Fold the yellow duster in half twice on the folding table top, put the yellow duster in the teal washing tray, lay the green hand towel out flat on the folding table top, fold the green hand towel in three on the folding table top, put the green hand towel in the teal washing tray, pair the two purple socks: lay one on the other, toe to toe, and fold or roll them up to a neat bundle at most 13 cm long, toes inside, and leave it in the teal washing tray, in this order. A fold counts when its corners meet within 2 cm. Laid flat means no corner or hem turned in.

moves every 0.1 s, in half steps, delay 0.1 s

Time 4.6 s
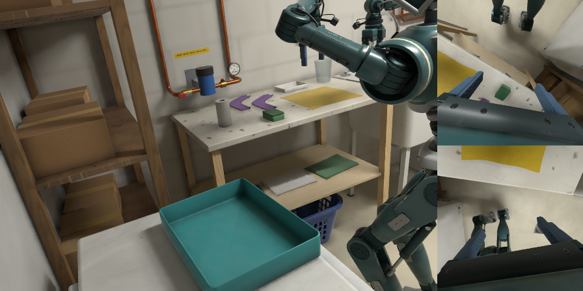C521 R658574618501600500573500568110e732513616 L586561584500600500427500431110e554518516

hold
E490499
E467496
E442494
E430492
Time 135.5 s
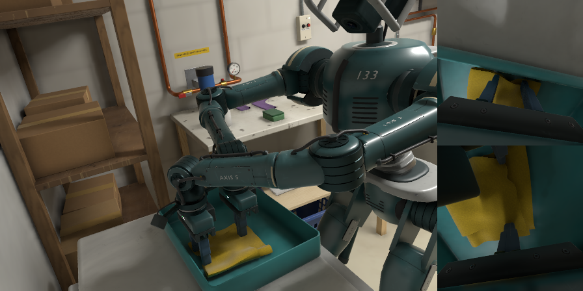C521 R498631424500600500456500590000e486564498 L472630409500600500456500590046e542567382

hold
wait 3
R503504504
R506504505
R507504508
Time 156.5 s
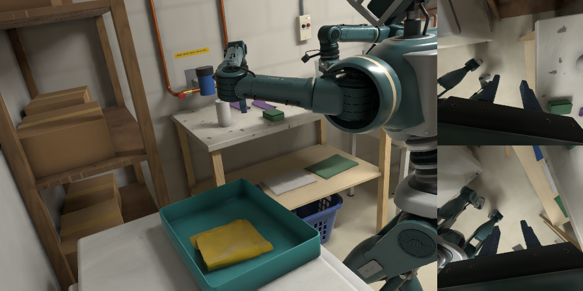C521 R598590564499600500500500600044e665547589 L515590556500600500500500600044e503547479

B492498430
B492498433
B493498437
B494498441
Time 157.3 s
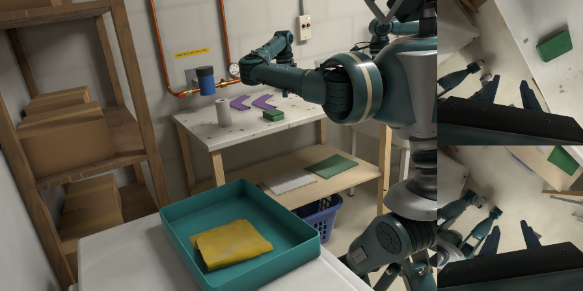C521 R641590562499600500537500593044e714547560 L561590585500600500537500593044e522547519

B497499468
B497499474
B498499480
B498499487
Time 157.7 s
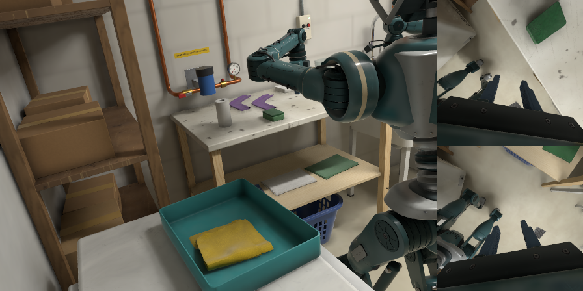C521 R651590559499600500546500589044e725547548 L574590590500600500546500589044e530547530

B499500493
hold
hold
hold
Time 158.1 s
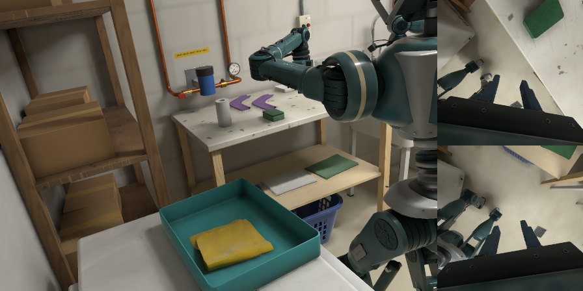C521 R653590559499600500547500588044e726547546 L575590590500600500547500588044e531547531

hold
hold
R500504500 L500504500
R500510500e500510500 L500510500e500510500
R500518500e500518500 L500518500e500518500
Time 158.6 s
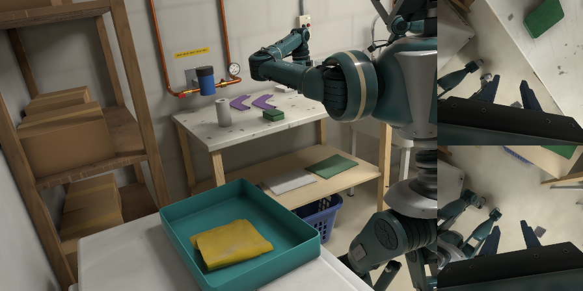C521 R653591559499600500547500588044e726548546 L575591590500600500547500588044e531548531

R500524500e500524500 L500524500e500524500
R500528500e500530500 L500528500e500530500
R500536500e500536500 L500536500e500536500
R500542500e500540500 L500542500e500540500
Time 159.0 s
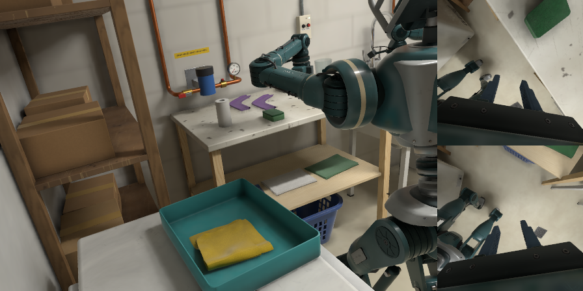C521 R653597559499600500547500588044e726552546 L575596590500600500547500588044e531553531

R500548500e500544500 L500548500e500544500
R500548500e500546500 L500548500e500546500
R500548500e500546500 L500548500e500546500
R500546500e500546500 L500546500e500546500
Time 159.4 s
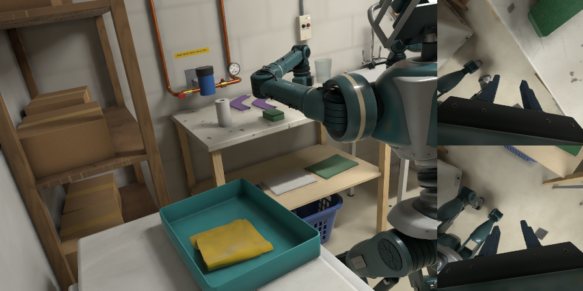C521 R653609559499600500547500588044e727565546 L575608590500600500547500588044e531565531

R500546500e500544500 L500546500e500544500
R500542502e500542500 L500542500e500542500
R500540500e500542500 L500540500e500542500
R500542500e500542500 L500542500e500542500
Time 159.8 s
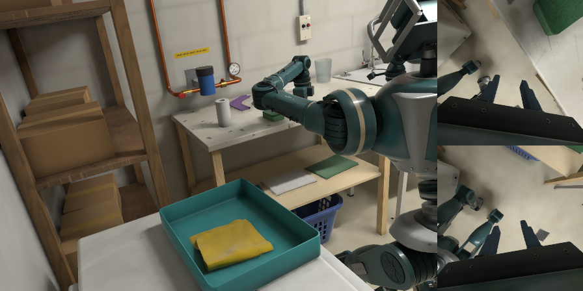C521 R653618559499600500547500588044e727575546 L575618590500600500547500588044e531575531

R500540500e500540500 L500540500e500540500
R500538500e500540500 L500538500e500540500
R500540500e500540500 L500538500e500540500
R500540500e500540500 L500540500e500540500
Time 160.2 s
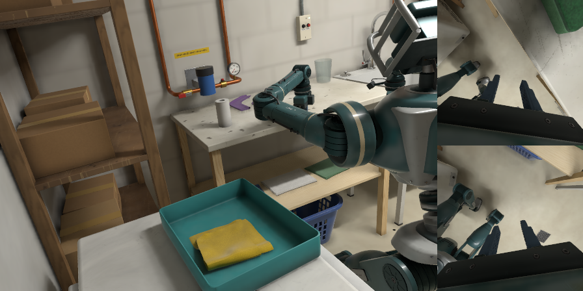C521 R653627559499600500547500588044e727584546 L575627590500600500547500588044e531584531

R500538500e500540500 L500538500e500540500
R500540500e500540500 L500542500e500540500
R500542500e500540500 L500542500e500540500
R500540500e500540500 L500538500e500540500
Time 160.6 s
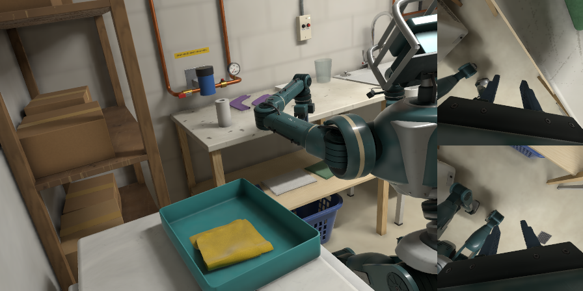C521 R653635559499600500547500588044e727590546 L575635590500600500547500588044e531591531

R500538500e500540500 L500536500e500538500
R500536500e500538500 L500538500e500538500
R500536500e500538500 L500538500e500538500
R500540500e500538500 L500540500e500540500
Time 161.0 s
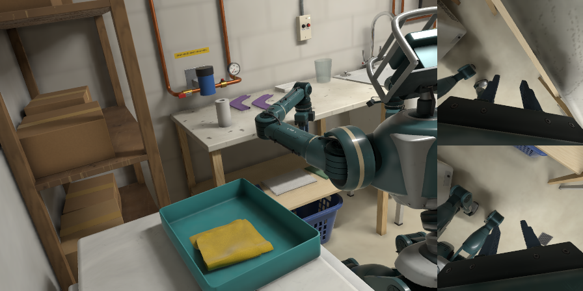C521 R653645559499600500547500588044e727601546 L575645590500600500547500588044e531602531

R500540500e500538500 L500540500e500538500
R500538500e500538500 L500538500e500538500
R500538500e500538500 L500538500e500538500
R500538500e500538500 L500536500e500538500
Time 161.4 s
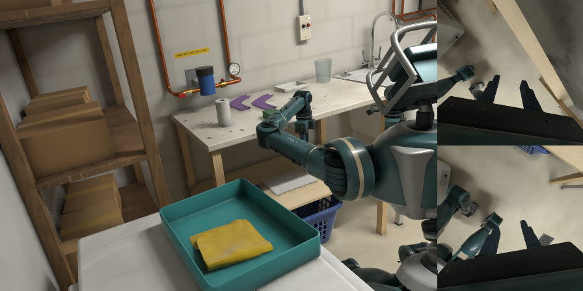C521 R653654559499600500547500588044e727610546 L575654591500600500547500588044e531610531

R500538500e500538500 L500538500e500538500
R500536500e500536500 L500536500e500536500
R500536500e500536500 L500540500e500538500
R500536502e500536500 L498544500e500540500
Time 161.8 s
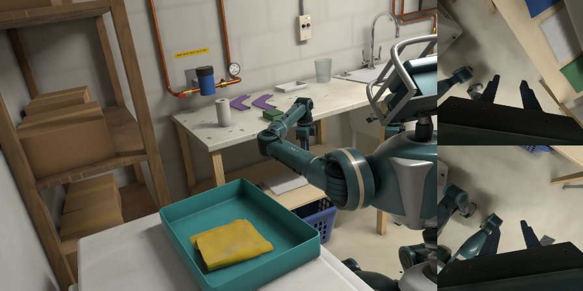C521 R653662559499600500547500588044e727618546 L576660590498600502546499589044e531618531

R500538502e500538500 L498550500e500546500
R500544500e500542500 L500556500e500552502
R500538500e500538500 L500544500e502544502
R500536502e500538500 L500542500e502542502
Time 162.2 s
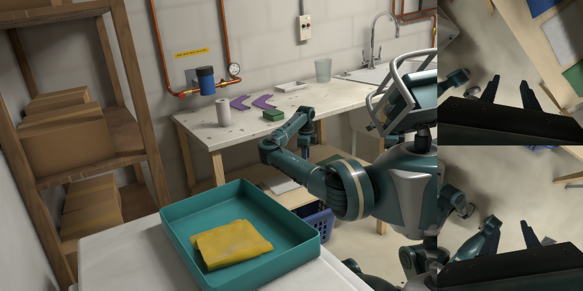C521 R653671559499600500547500588044e727627546 L576670590497600503546498589044e530626530

R500538502e500538500 L498542500e502542502
R500534500e500534500 L502534500e502540500
R500530498e498534500 L502528500e502536500
R500524500e498530500 L500524498e502530500
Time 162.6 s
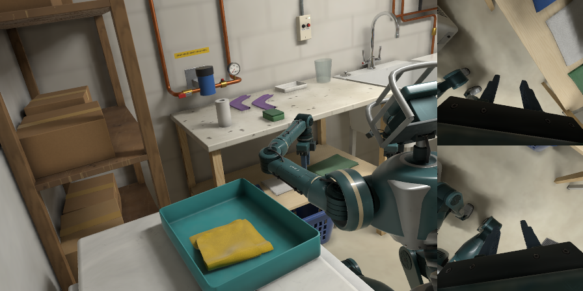C521 R653677559499600500547500588044e727633546 L575677591500600501547499588044e531633531

R500516500e498520500 L500514498e500518500
R500508500 L500508500
hold
hold
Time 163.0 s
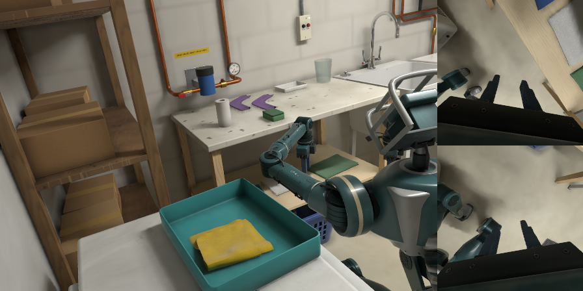C521 R653680559499600500547500588044e726638546 L575680590500600500547500588044e531638531

hold
R505508507500498498500 L508506501500496498500
R512514516499494494500 L520514503501494496500
R520522527500488488500 L536524503499488494500
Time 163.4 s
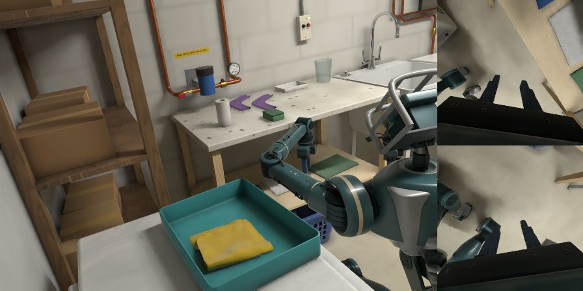C521 R654682561501600500545500589044e726638546 L577682591502600500545499589044e531639531

R528532541500482484500 L550530505499482490500
R535540552501478480500 L564538507500478486500
R540546556501476478500 L572544507500476484500
R542546559499476478500 L574548507500474484500
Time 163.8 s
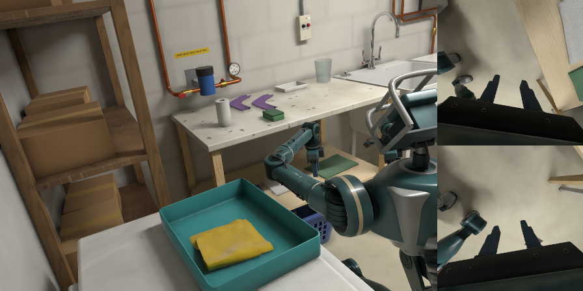C521 R660689570514599501532495595044e725640547 L589689592510600501532496595044e535642534

R544546561500474476500 L576546507500474484500
R544546561502474476500 L575546509500474484500e530526515
R544546561502474476500e485506508 L574546509500474484500e530522513
R544546561502474476500 L574546507500474484500
